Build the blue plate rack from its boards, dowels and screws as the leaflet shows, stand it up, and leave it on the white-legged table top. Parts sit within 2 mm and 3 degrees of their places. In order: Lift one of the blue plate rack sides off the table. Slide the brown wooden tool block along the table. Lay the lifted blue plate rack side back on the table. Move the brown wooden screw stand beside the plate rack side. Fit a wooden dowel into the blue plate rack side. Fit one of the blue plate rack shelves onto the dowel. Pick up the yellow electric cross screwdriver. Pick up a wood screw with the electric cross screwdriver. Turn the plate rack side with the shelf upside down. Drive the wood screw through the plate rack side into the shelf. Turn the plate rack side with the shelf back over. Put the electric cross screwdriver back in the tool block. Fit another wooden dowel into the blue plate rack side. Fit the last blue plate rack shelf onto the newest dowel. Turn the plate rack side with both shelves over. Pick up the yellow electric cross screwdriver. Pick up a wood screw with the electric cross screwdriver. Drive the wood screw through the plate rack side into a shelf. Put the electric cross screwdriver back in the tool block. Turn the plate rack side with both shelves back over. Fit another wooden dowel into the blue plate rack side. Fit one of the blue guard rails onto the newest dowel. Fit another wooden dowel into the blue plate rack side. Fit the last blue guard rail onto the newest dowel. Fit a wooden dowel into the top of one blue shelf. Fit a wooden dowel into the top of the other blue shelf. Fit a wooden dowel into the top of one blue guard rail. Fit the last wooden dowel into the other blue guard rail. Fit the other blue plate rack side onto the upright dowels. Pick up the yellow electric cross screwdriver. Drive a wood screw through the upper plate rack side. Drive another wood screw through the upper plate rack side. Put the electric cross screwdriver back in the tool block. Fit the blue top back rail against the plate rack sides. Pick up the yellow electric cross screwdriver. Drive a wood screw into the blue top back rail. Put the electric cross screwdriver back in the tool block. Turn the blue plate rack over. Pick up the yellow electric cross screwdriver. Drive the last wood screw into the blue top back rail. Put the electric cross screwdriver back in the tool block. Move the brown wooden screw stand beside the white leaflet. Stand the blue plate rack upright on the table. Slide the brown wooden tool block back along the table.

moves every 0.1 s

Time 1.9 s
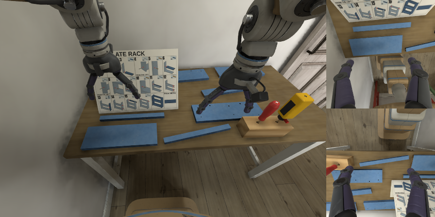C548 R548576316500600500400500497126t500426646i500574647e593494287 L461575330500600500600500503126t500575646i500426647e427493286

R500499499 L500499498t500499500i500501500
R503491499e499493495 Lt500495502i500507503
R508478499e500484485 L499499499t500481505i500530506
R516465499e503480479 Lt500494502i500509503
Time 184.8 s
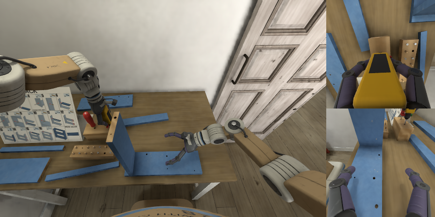C548 R507651320415553498498499600121t500431646i500569646e585598274 L431634350501600500501500400035t500526645i500474646e418540301

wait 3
L500498498t500480493i500530488
Lt500499500i500501500
Lt500502500i500498500
Lt500503500i500496500
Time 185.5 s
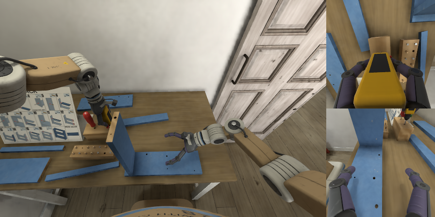C548 R507651320415553498498499600121t500431646i500569646e585598274 L431634350501600500501500400039t500528646i500472647e418540301

L500498497t500510500i500490500
Lt500513500i500488500
Lt500508500i500492500
hold
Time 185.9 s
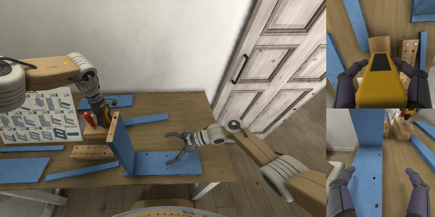C548 R507651320415553498498499600121t500431646i500569646e585598274 L431634350501600500501500400061t500540646i500462647e418540301

hold
hold
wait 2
L500480498
L500461498
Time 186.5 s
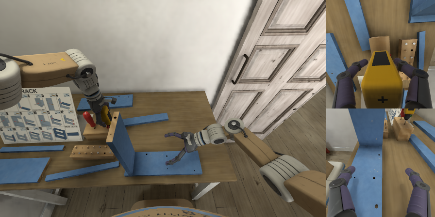C548 R507651320415553498497499600121t500431646i500569646e585598274 L431629350501600500501500400062t500540646i500461646e417538301

L500453498
L501454497
L501454497e505471497
L500458497
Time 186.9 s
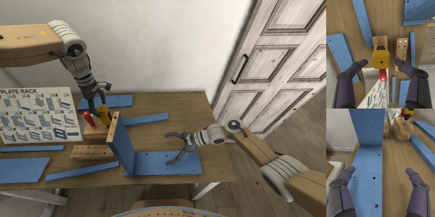C548 R507651320415553498497499600121t500431646i500569646e585598274 L431609350501600501501501400062t500540646i500461646e415526299

L500473497
L500490498
hold
hold
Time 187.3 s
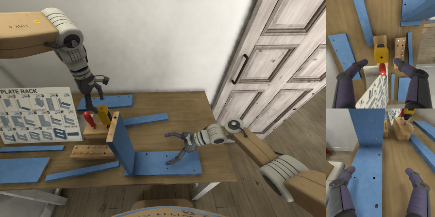C548 R507651320415553498498499600121t500431646i500569646e585598274 L431605350501600500501500400062t500540646i500461646e416521298

L500494482t500494500i500506500
L500490466t500488500i500512500e469484487
L499493453t500488500i500512500e462484482
L499503447t500489500i500512500
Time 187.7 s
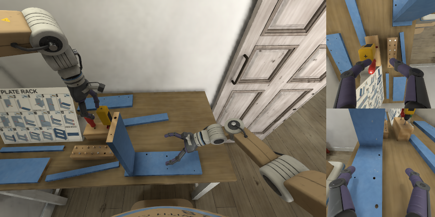C548 R507652320415553498497499600121t500431646i500569646e585598274 L431603336501600501501501400039t500528646i500472647e404517293

L498523457499500500500t500489500i500512500
L497542473t500496499i500507498
L497552488t500484495i500524491
L497555496500499500500t500497499i500506498
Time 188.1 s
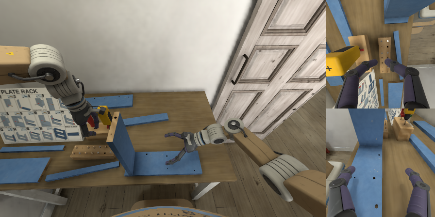C548 R507652320415553498498499600121t500431646i500569646e585598274 L430622326500600500501500400007t500514643i500490642e396526292

L497555499t500485495i500520492
L497554498t500505503i500492504
L497547495t500494499i500508498
L498535492501500501500t500507503i500488505
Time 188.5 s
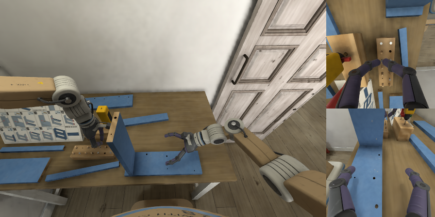C548 R507652320415553498498499600121t500431646i500569646e585598274 L428644325500600499502499400000t500511643i500494642e397541294

L499519493
L500506497501500500500
hold
hold
hold
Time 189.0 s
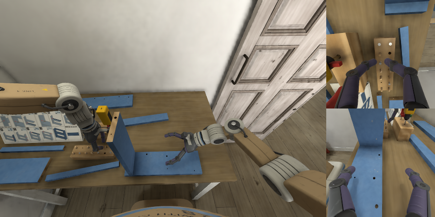C548 R507652320415553498498499600121t500431646i500569646e585598274 L428648324500600500502500400017t500517646i500483646e397545294

hold
hold
L500498500
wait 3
L504505499
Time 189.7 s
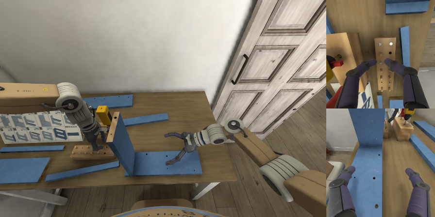C548 R507652320415553498498499600121t500431646i500569646e585598274 L428648325500600500502500400017t500517646i500483646e398545294

L506512499
L505514499
L502511499
L500508499
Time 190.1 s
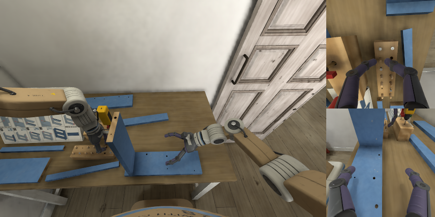C548 R507652320415553498498499600121t500431646i500569646e585598274 L430653325500600500502500400017t500517646i500483646e400549294

L500506499
L500503499
hold
hold
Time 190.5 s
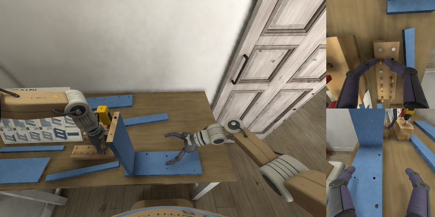C548 R507652320415553498498499600121t500431646i500569646e585598274 L430655325500600500502500400017t500517645i500483646e401550295

Lt500501501
L501498498
hold
hold
Lt500501500
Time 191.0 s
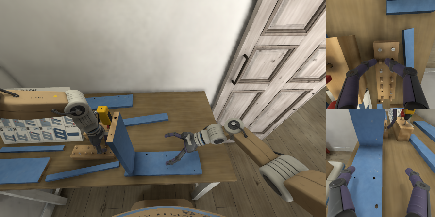C548 R507652320415553498498499600121t500431646i500569646e585598274 L430655325500600500502500400017t500517646i500483646e400550294

hold
hold
Lt500501500
hold
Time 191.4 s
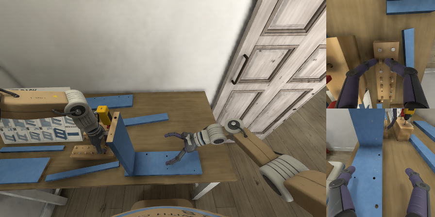C548 R507652320415553498498499600121t500431646i500569646e585598274 L430655325500600500502500400018t500518646i500483646e400550294

hold
hold
hold
hold
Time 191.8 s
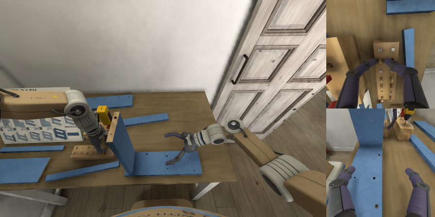C548 R507652320415553498498499600121t500431646i500569646e585598274 L430655325500600500502500400018t500518646i500483646e400550294

hold
hold
Lt500499500
hold
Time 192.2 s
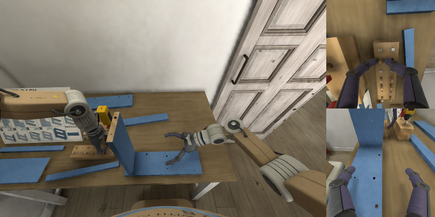C548 R507652320415553498498499600121t500431646i500569646e585598274 L430655325500600500502500400018t500518646i500483646e400550294

hold
hold
hold
Lt500499500
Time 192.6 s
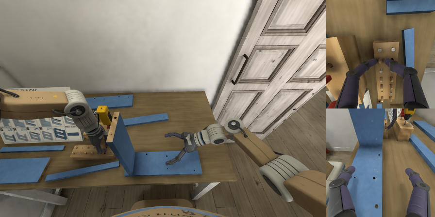C548 R507652320415553498498499600121t500431646i500569646e585598274 L430655325500600500502500400018t500517646i500483646e400550294

Lt500495500i500504500
hold
Lt500495500i500504500
Lt500495500i500504500
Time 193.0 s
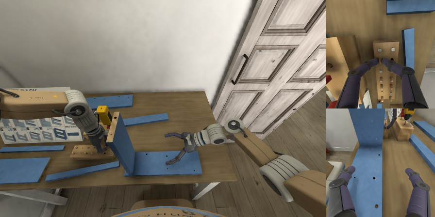C548 R507652320415553498498499600121t500431646i500569646e585598274 L430655325500600500502500400008t500512646i500487646e400550294

Lt500495500i500504500
Lt500495500i500504500
Lt500497498i500505498
Lt500492496i500513494
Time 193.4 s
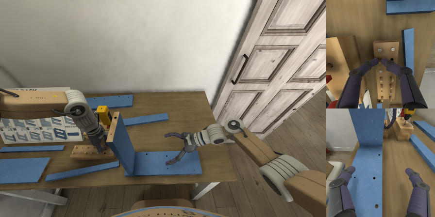C548 R507652320415553498498499600121t500431646i500569646e585598274 L430655325500600500502500400004t500509646i500488647e400550295

Lt500488493i500520489
Lt500489495i500517492
Lt500494497i500509496
Lt500496498i500507497
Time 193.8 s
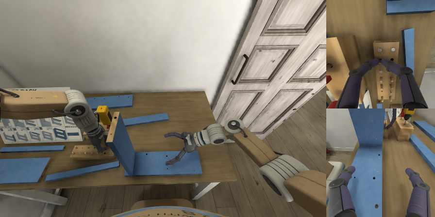C548 R507652320415553498498499600121t500431646i500569646e585598274 L430655325500600500502500400002t500509645i500489646e400550294

hold
Lt500495498
hold
hold
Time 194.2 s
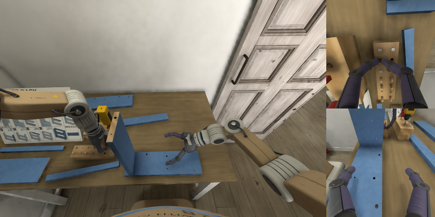C548 R507652320415553498498499600121t500431646i500569646e585598274 L430655325500600500502500400003t500509646i500489646e400550294

hold
hold
hold
hold
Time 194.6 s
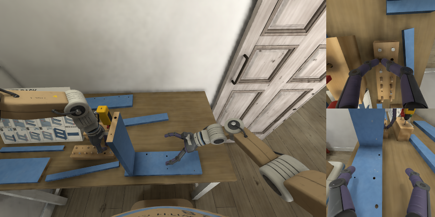C548 R507652320415553498498499600121t500431646i500569646e585598274 L430655325500600500502500400003t500509646i500489646e400550294

hold
hold
hold
hold
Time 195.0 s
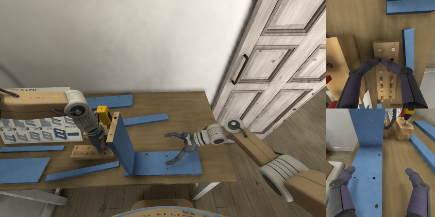C548 R507652320415553498498499600121t500431646i500569646e585598274 L430655325500600500502500400003t500509646i500489646e400550294

hold
hold
hold
hold
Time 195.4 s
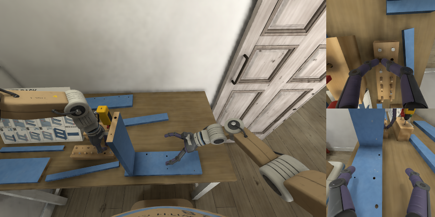C548 R507652320415553498498499600121t500431646i500569646e585598274 L430655325500600500502500400003t500509646i500489646e400550294

L501498499
L501497499
L500496499
L500495499
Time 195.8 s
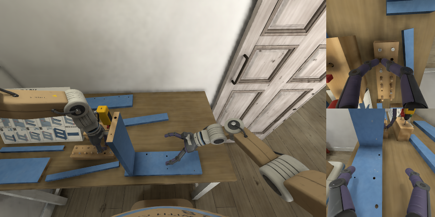C548 R507652320415553498498499600121t500431646i500569646e585598274 L430654325500600500502500400003t500509646i500489646e400550294

L500494499
L500492499
L500491499
L501491498
